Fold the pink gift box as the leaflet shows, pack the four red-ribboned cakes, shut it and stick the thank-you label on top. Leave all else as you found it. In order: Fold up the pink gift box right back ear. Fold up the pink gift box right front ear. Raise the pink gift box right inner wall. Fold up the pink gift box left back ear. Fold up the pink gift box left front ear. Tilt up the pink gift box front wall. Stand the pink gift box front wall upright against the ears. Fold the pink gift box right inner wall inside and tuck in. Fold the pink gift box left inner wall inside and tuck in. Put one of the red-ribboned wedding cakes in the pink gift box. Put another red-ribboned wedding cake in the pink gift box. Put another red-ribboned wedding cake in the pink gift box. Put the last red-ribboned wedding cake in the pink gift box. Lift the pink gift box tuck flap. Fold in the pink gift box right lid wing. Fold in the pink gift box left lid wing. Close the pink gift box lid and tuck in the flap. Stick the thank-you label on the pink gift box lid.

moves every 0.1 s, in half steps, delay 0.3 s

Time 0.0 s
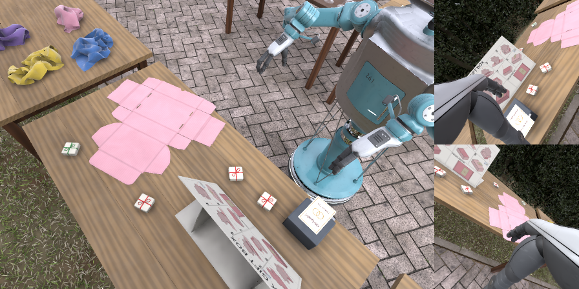C556 R565675465500600500409500458096t515488623i521606624m504606625e597663538 L603659344500600500591500542096t515512623i521394624m504394625e680640315

hold
R500494500 L500494500
R500482500e504486499 L503482501e496498506
R502466499e508470499 L503466501e496490512
R503454501e511456500 L503454501e499476513
R503446501e507454497 L501444502e495468515
R500442500e504452494 L500442500498500501500e495466515
R500444500e505454496 L499446498e497464514
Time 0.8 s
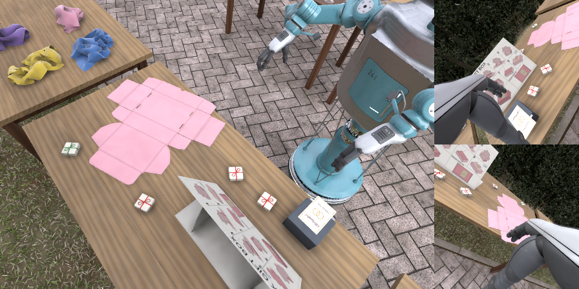C556 R566670465500600500409500458096t515488623i521606624m504606625e597660538 L603653344500600500591500542096t515512623i521394624m504394625e679639316

R500454500e508456499 L500454500500500500500e500464511
R500458500e508458499 L500456500e500466511
R499458498e508460499 L498458501e500468511
R499458498e507460497 L498458501e500466511
R498458501e507460497 L499460498e498468511
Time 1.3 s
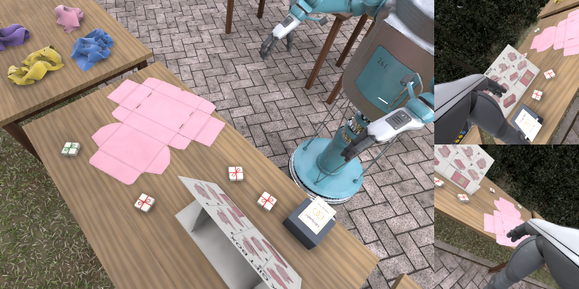C556 R566657465500600500409500458096t515488623i521606624m504606625e599648537 L603639344499600500591501542096t515512623i521394624m504394625e678630320

R498464501e508464499 L499466498e499474513
R498476501e511470502 L498478501e501482513
Le499494509
hold
L499502498
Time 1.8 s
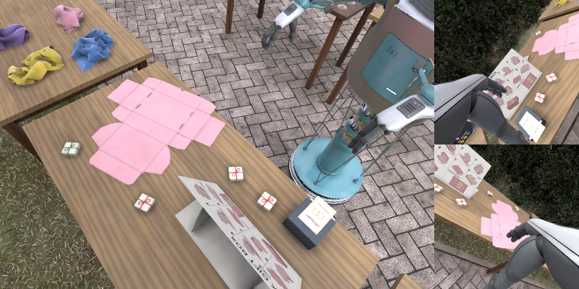C556 R565646465500600500409500458096t515488623i521606624m504606625e601637536 L603629344499600500591500542096t515512623i521394624m504394625e678622323

R499498498
hold
Lm500501500
R491522493500494500500t500506501i500494501m500494500 L505524502501500497500t500494501i500506501m500506500
R477560479501484497500t500511501i500489501m500488500 L514566508501502497500t500489501i500511501m500512500
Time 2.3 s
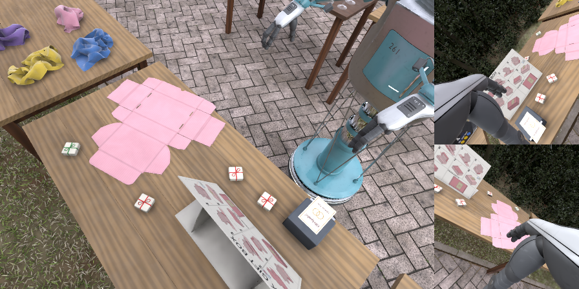C556 R565646465500600500409500458096t515488623i521606624m504606625e602636536 L603629344500600500591500542096t515512623i521394624m504394625e678621324

R469588469503478497500t500511501i500488501m500488500 L519598510501504497500t500489501i500512501m500512500
R466594468503478497500t500512500i500488500m500488500 L520606512501504497500t500488500i500512500m500512500
R466594468501478497500t500502500i500499500m500499500 L520606512501502497500t500496500i500502500m500501500
R466594468501476497500t500511500i500494500m500497500 L520604512501502497500t500484500i500509500m500505500
R466594468502476499500t500503500i500498500m500497500 L521604509501504497500t500496500i500503500m500505500
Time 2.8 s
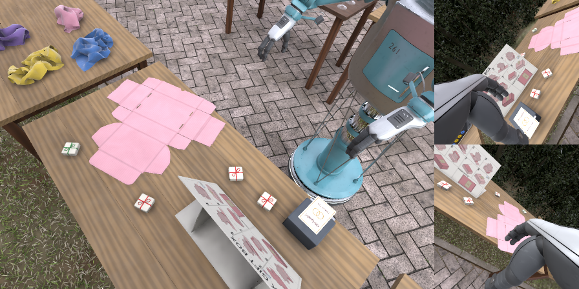C556 R561659461502600502414502449079t515499624i521593626m504594625e603639535 L606643346501600501592499540079t515501624i521407626m504406625e683627323

R466594468502476499500t500504500i500497500m500495500 L521606511503504497500t500498500i500503500m500505500
R466594468501476497500i500501500m500499500 L521604511503502497500t500494500i500504500m500503500
R466594468501476497500t500514500i500492500m500496500 L520604512500502496500t500501500i500500499m500501500
R474570476500482500500t500501500i500499500m500497500 L520604512500504496500i500499500
R487532488t500507500i500496500m500496500 L520604512501504497500i500498500
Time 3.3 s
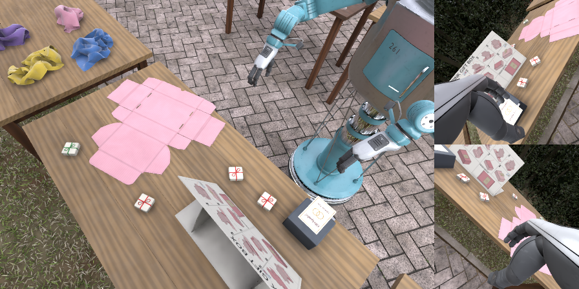C556 R552683453504600504427506432066t515507625i521587626m504588625e605647529 L611671349504600502592496538062t515491625i521414626m504413625e694639324

R497504497t500494500i500502500m500499500 L516578509
Rm500501500 L510538505
Rm500501500
hold
R500500500
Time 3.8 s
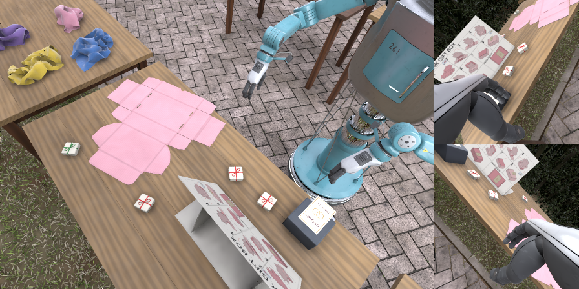C556 R548695449504600505435506425058t515512625i521584626m504585625e604651522 L616694351506600502593493536062t515491625i521414625m504414625e702647328

hold
Lt500507500i500492498m500497499
Lt500521498i500476494m500484497
Lt500534490i500465487m500470491
Lt500534484i500469486m500463485
Lt498523485i500479487m500475488
Lt500512490m500485491
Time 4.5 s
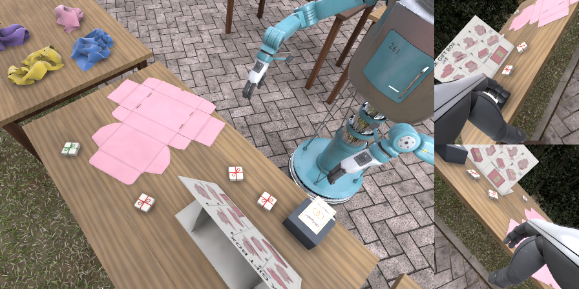C556 R548695449504600505434506425062t515509625i521585626m504585625e604651522 L616694351506600502593493536078t515500625i521404623m504409624e702648328

hold
hold
Lt500501499
B501497501
B504492503
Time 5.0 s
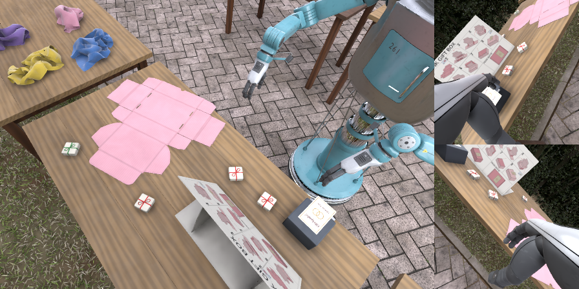C556 R548695449504600505434506425062t515509625i521585626m504585625e604651522 L616694351506600502593493536096t515536607i521371607m504371609e702647328

L498500501 B507486505
B509480507
B511475509
B514471512
B516466513
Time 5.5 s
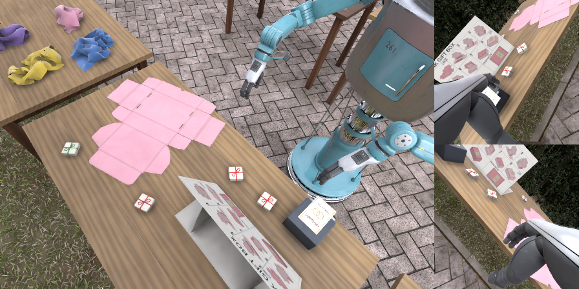C556 R544695450504600505435506424062t515509625i521585626m504585625e601651524 L613695353506600503593493537096t515536606i521370607m504370608e701647330

B518461515
B520457516
B522453518
B524449519
B526446521
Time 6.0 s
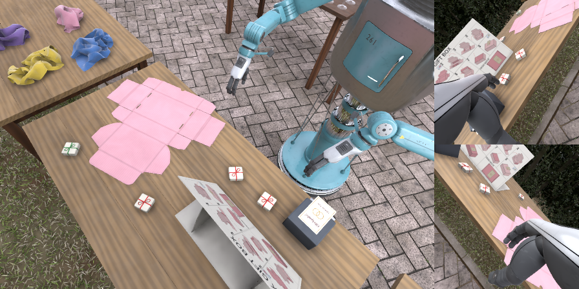C556 R529695455504600505439506421062t515509625i521585626m504585625e584651531 L603694362506600503591493541096t515536606i521370607m504370608e692648343

B528443522
B529441523
B530439523
B530437524
B531435525
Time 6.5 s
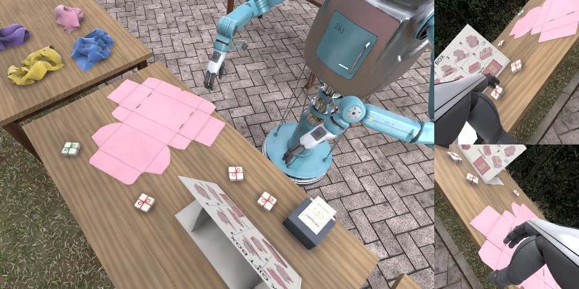C556 R504695463503600505445506417062t515509625i521585626m504585625e553651542 L584694375506600503587493548096t515536606i521370607m504370608e676647362

B532434525
B532434525
B532434525
B531435525
B531436525
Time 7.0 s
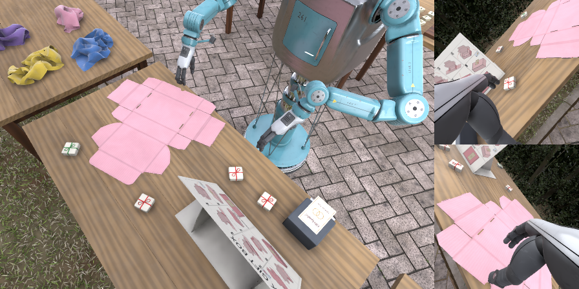C556 R473695469503600506453506412062t515509625i521585626m504585625e515651552 L561694389506600504582493556096t515536606i521370607m504370608e653647384

B530437524
B530439523
B529441522
B527443522
B525446521
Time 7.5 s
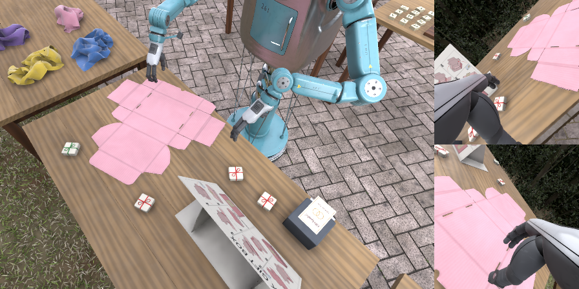C556 R441695472502600506462506408062t515509625i521585626m504585625e475651559 L537694401505600504577493564096t515536606i521370607m504370608e629647405

B524450519
B522454517
B520458516
B518462515
B516466513
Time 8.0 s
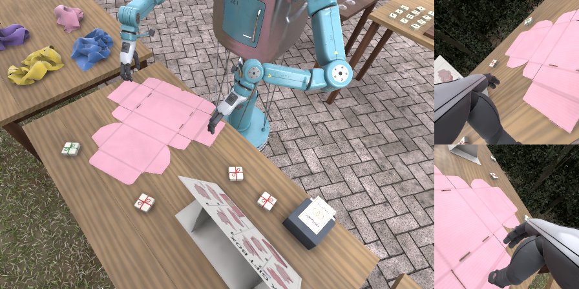C556 R414695472502600506469506405062t515509625i521585626m504585625e441651562 L515694409505600505572493569096t515536606i521370607m504370608e606647421

B513471511
B511477509
B508482507
B506487505
B503492503
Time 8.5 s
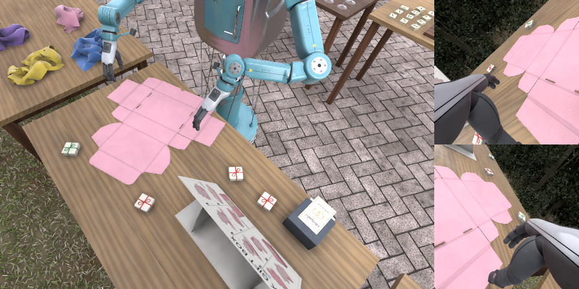C556 R398695471502600506474506404062t515509625i521585626m504585625e418651562 L501694413505600505568493573096t515536606i521370607m504370608e591648430

hold
hold
hold
hold
hold
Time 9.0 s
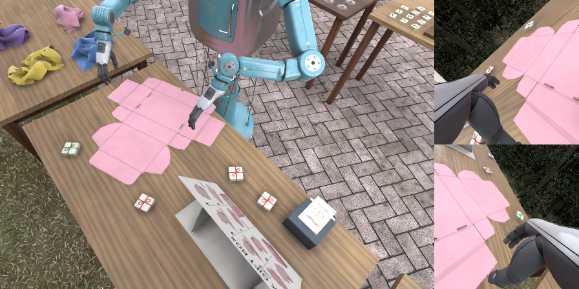C556 R393695471502600506475506403062t515509625i521585626m504585625e411651562 L498694414505600505567493574096t515536606i521370607m504370608e586648433

R488530481509502496500 L506530493508498493500t500496504i500504504m500504504
R479558461519504495500 L512560487515496488500t500490508i500509508m500509508
R474574450525506493500 L514578482518496485500t500488509i500511510m500512510
R476568455524506495500 L515574483518498485500t501490507i500512509m500512509
R486542475 L510546492511498489500t501493504i500514509m500512508
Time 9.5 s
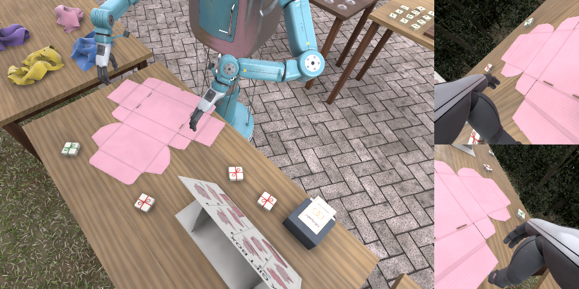C556 R392698469503599510474511404062t515509625i521585626m504585625e411651560 L499698414508599509566489574096t515534609i521372609m504372610e586648433

R495516491504502500500 Lt500496503i500514508m500513507
R498502501500500500500 L500500500t500497502i500514506m500513504
Lt500496502i500513503m500512502
Lt500493503i500510501m500511500
Lt500492504i500510500m500512500
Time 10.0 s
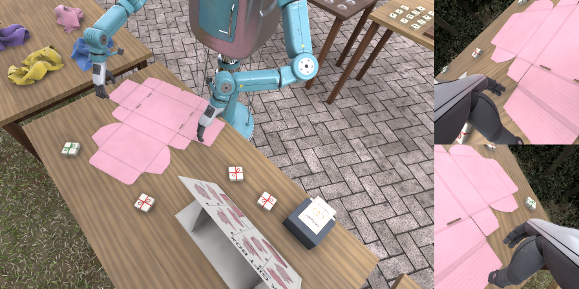C556 R388710462507597523472524407062t515509625i521585626m504585625e416649540 L502710412516597519563475574096t515521618i521392623m504392624e581651434

R500500500 Lt500490504i500511500m500512500
Lt500490503i500505500m500505501
R500522500 L492518490t500490501i500504500m500505500
R503556501 L478546476t500491500i500502500
R503566503 L477556474t500489500
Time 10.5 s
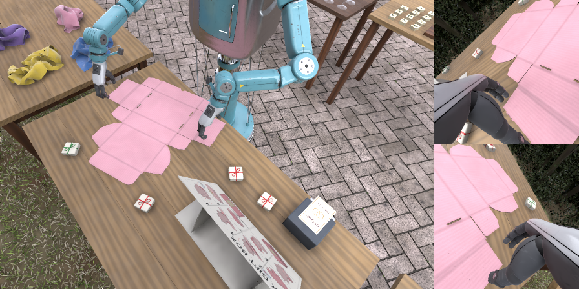C556 R388710462507597523472524407062t515509625i521585626m504585625e416649540 L502710411516597518563476574084t515510624i521412626m504411625e582651434

R503546503 L486542486t500497501i500503500m500502500
R501520504 L496520495t500486501i500511500m500506500
Lt500497500i501500500m500500501
L500502500t500500499i500497500m500498500
R501504502 Lt500501499
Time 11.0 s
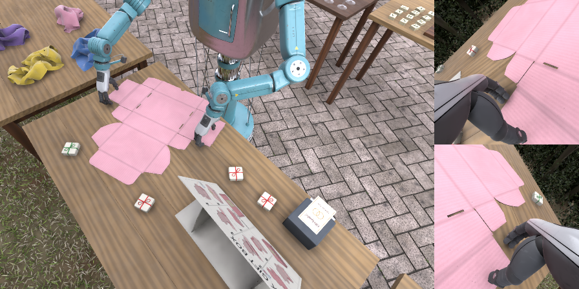C556 R389720463507597523472524407062t515509625i521585626m504585625e419651538 L498720407516597519563475574067t515497625i521415626m504415625e576654435

hold
R501504504 Lt500499500
R505504509i501501500 L498502501
R508504514i501501499 L497504499
R508504516 L496504501
R510504520i500499500 L499506503
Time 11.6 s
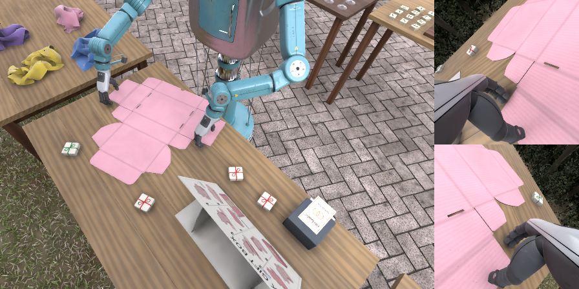C556 R389721463507597522472523407062t515509625i521585626m504585625e419652539 L498720407516597518563476574063t515492624i521415626m504414625e576654435

R520504531502504499500i500499500 L503506507502504499500i501498500
R529504542502508499500 L509504513502508499500
R534504549502510499500i500498500 L513504518502510499500i501498500
R535502551502510499500 L515506518502512499500
R535502551502510499500 L515506516502512499500
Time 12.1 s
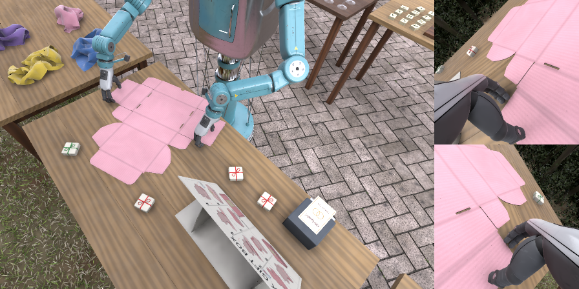C556 R392721467507597522471523407063t515508625i521587625m504586625e418654545 L498720407515597518564476573063t515492625i520415625m504414625e575654435

R535502551502510499500 L515506516501510497500i501502500
R536502548502510499500 L515506516501510497500
R536502548502510499500i500499501 L515506516501510497500i500503500
R536502548502508499500e500500549 L513504517501510497500i500503500
R532502544502508499500 L513504517501508497500i500503500
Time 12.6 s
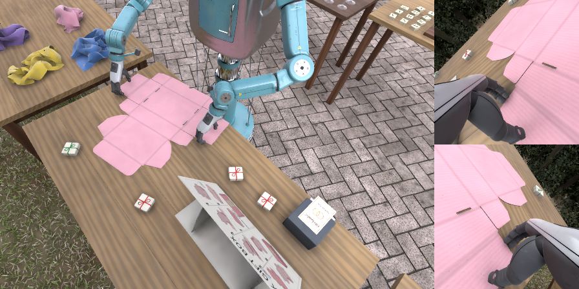C556 R400721479509597521463523410063t515508625i521586625m504586625e418659561 L501720411516597516570477567064t515492625i521412625m504414625e580654436

R520504529i499498500 L508504510502506499500i500503500
Ri499497500
L503504501
L503504501501500497500i500502501
R501504504i500498500
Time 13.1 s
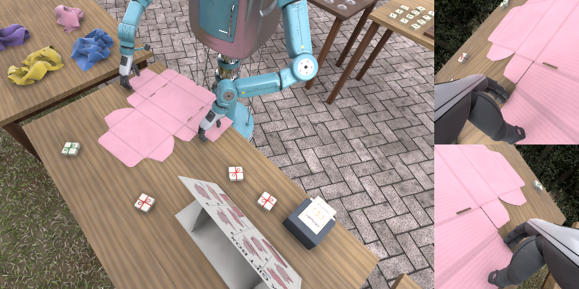C556 R408721489510597520457523413063t515508625i521586626m504586625e419659573 L503720414518597515575477562063t515492625i521414625m504414625e583653436

hold
Li499501500 B497504495
B489515482
Ri501498500 B480528466
R507502506504500499500 Li501500500 B473537455
B471540452
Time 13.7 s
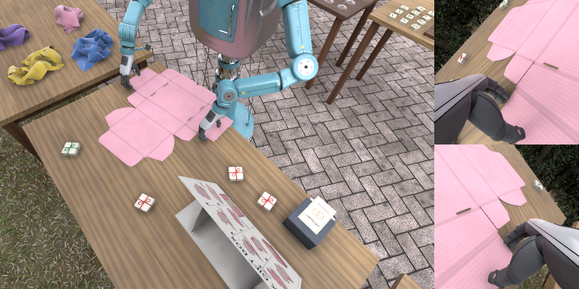C556 R408721490510597520456523413062t515508625i521585625m504586625e420659573 L503720414518597515575477562062t515492625i521416626m504414625e583653436

B474536457
B481527468
B491513484
R497504499 Li500501500
R496504500i499500500
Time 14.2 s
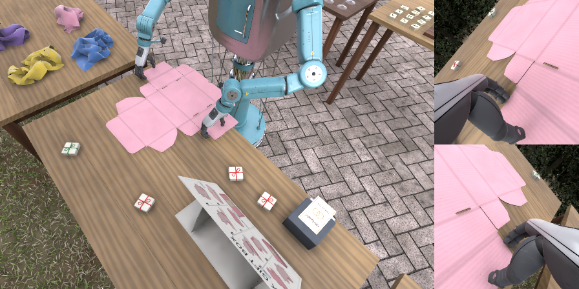C556 R425721507514597519444524421062t515508625i522584625m504586625e448659587 L507720417520597512584477550063t515492625i521415625m504414625e589653426

hold
Ri499503500 Li501498500
Ri500503500m500502500
Ri500504500 Li501498500
Li501497500
